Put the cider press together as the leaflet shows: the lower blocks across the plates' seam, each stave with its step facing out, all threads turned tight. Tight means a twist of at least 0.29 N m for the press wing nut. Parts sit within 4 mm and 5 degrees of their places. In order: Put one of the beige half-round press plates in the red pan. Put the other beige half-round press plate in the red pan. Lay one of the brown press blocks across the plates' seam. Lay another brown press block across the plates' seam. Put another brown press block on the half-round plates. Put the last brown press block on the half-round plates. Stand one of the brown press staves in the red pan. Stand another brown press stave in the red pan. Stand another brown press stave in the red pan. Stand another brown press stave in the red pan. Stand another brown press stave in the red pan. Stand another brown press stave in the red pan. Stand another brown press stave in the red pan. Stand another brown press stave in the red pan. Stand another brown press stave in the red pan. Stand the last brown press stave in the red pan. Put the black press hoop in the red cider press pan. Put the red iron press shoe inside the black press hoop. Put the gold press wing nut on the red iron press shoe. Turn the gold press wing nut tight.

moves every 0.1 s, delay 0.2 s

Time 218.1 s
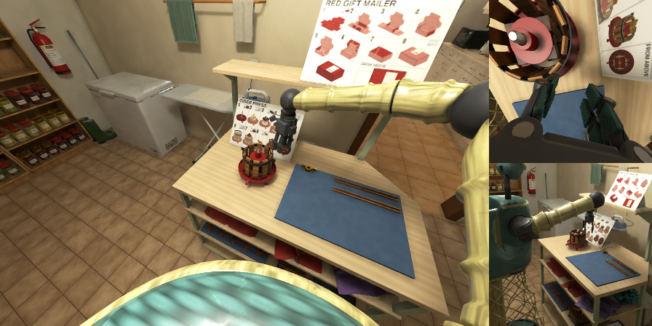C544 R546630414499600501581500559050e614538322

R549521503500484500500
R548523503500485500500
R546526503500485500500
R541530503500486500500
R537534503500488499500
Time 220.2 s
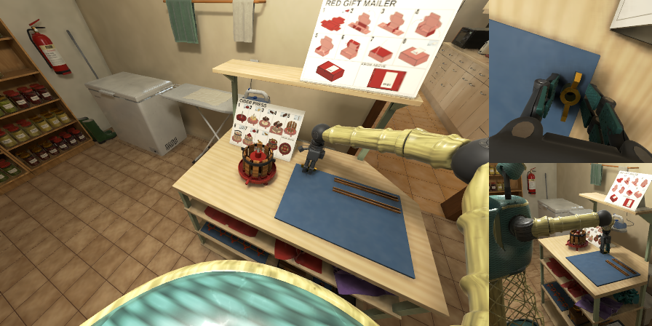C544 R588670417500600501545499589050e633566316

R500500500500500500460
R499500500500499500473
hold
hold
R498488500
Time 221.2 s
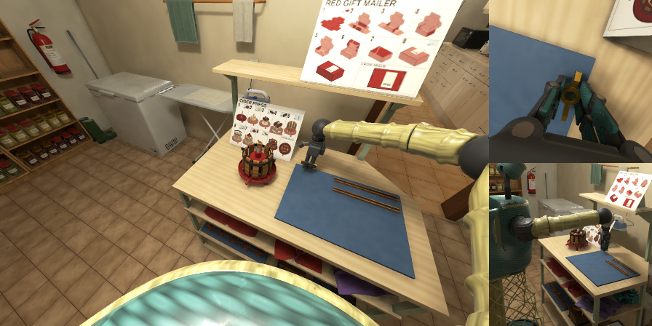C544 R585661417500600501546499589027e632560315

R457468497
R456469497500501501500
R455470497
R455472497
R455473498
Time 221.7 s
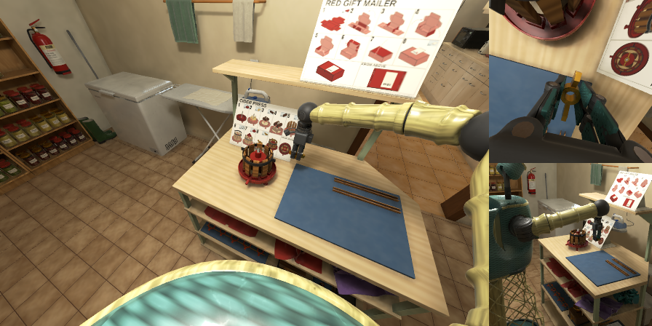C544 R563642416500600501547499588027e625549318

R455473498
R454473497500501500500
R453475497
R453477497
R456481497
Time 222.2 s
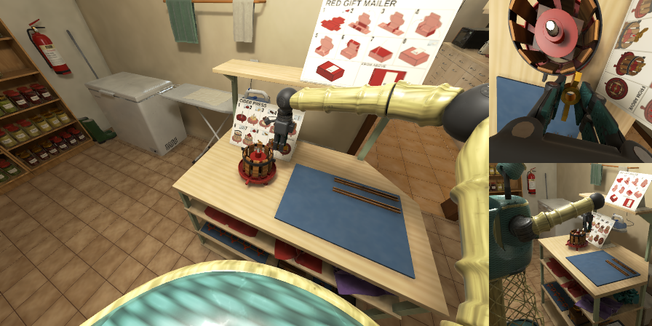C544 R540628414500600501547499588027e612540323

R463490497
R473499498500501500500
R486509499
R495514500
R500510500
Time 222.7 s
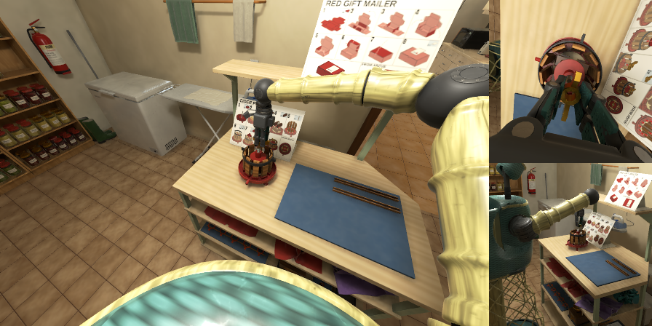C544 R516620412500600501548499588027e599535329

hold
hold
R499499499
hold
hold
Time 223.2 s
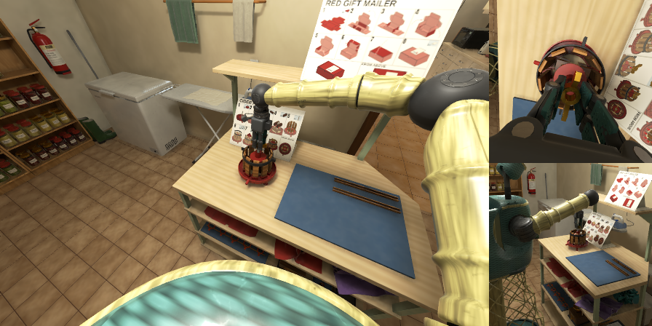C544 R515624412500600501548499587027e598537330

R500500500
R500501500
R500502500
R499502500
R499502500
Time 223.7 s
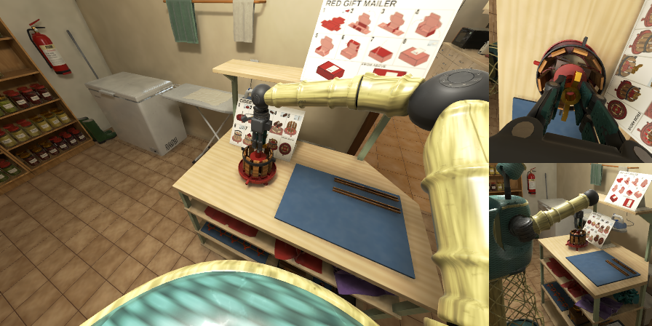C544 R515624412500600501548499587027e598538330

R500503500
R500503500
R500503500
R500503500
R500499500
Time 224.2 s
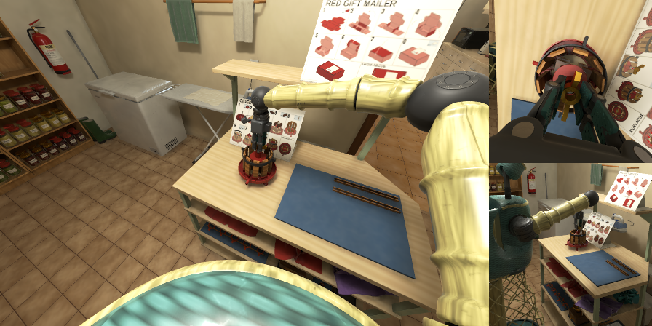C544 R515626413500600501548499587027e597539330

hold
hold
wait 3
R500499500500503500500
R500500500500521500500
R500501500500541500500
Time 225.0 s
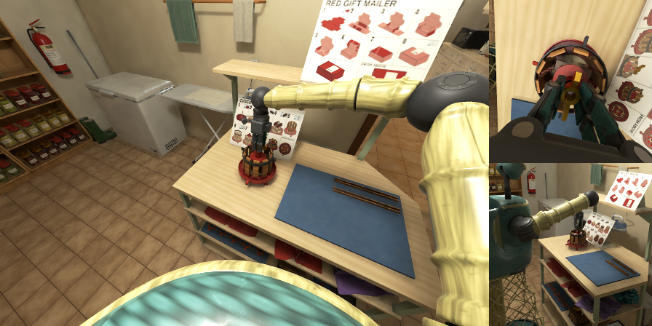C544 R515627412500600501548499588027e597539330

R500501500500549500500
R500501500500550500500
R500501500500551500500
R500501500500550500500
R500501500500550500500
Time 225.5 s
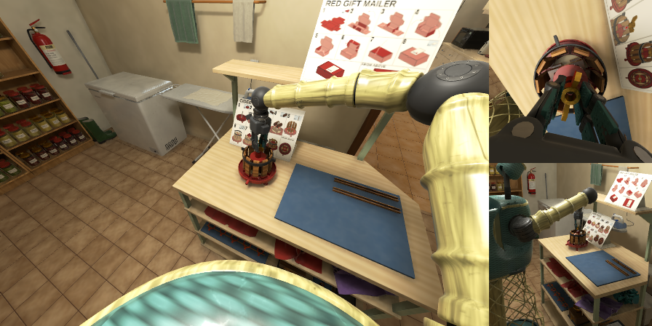C544 R515627413500600501594500535027e594533330

R500501500500551500500e485480496
R500501500500551500500
R500501500500550499500
R500501500500550499500
R500501500500551499500
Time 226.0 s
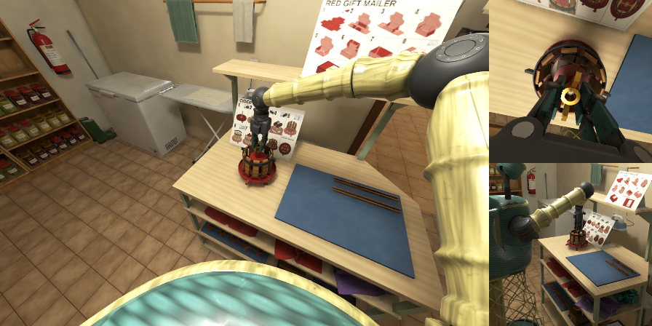C544 R515627413499600501582502442027e588524328

R500501500500551499500
R501501500500550499500
R501501500500550499500
R501500500500547499500
R501500500499529499500e482489497
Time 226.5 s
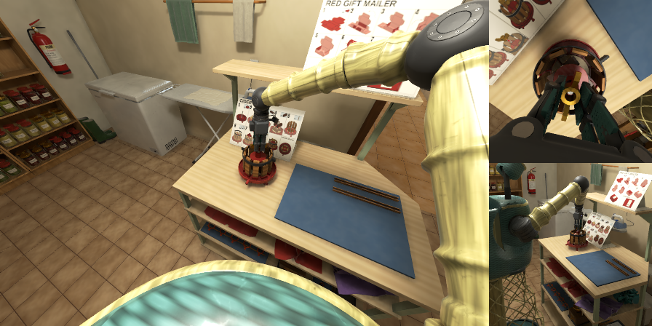C544 R515627413499600501508501400027e578514326

hold
R501500500500501500500
hold
hold
R501498500500499499525
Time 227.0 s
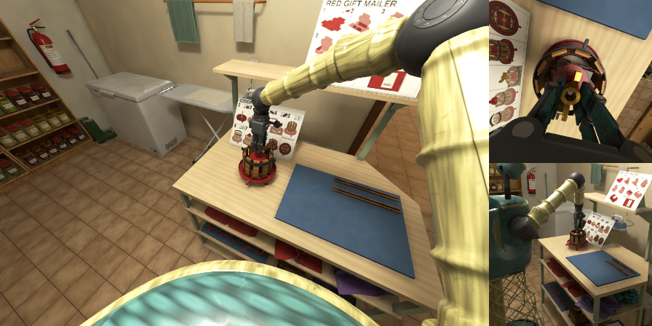C544 R515627413499600501455500411027e571510324

R501497501500499499540
R503498504500500500540
R502500508500499500525
R491501510500493500500
R478501511500487500500
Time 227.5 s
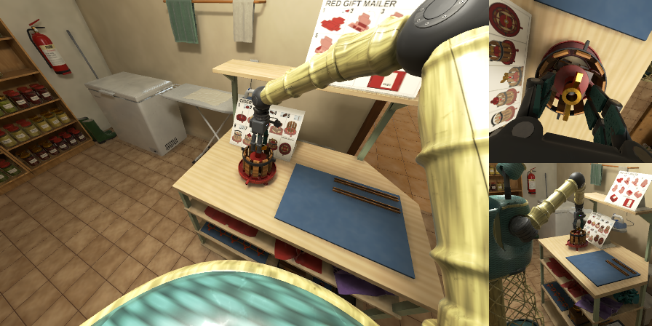C544 R515627413500600501455501411063e571510324

R472500517500484500500
R472500523500484500500
R483501526500485500500
R495501526500485500500e499528513
R509501522501484501500e513528511
